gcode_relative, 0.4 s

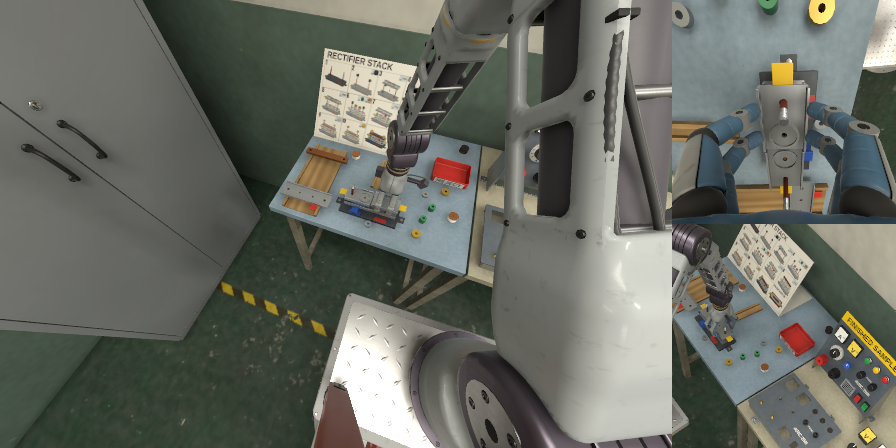R 636 188 891, 0 0 -100, -100 5 0, 50, tips 18 -33 146, 18 33 146, -18 33 146, -18 -33 146. Camera 187 210 1502, 46 15 -88, 31 -95 0

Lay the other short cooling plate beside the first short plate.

G91 G1 X0.1 Y0.1 Z-9.2 A0.0 B0.0 C0.0 S35.6
